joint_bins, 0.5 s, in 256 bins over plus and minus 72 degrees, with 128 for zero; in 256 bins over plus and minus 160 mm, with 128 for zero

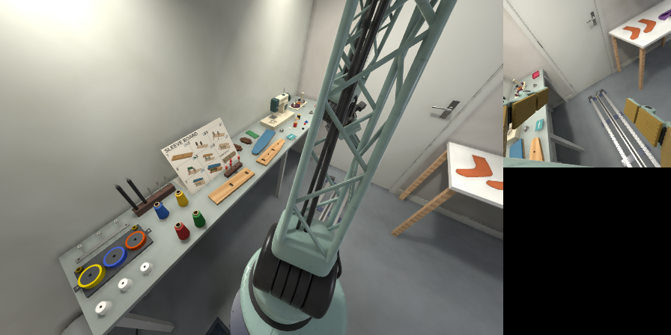R joints 76 19 146 28 -41 -155, 96 -683 407, -11 -81 -58, -78 43 -45, 159. Torso joints 218. Base. Camera 29 146 850, 44 -56 -70, -79 -61 0

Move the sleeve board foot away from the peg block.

119 128 126 130 154 180 162 128 128 128 128
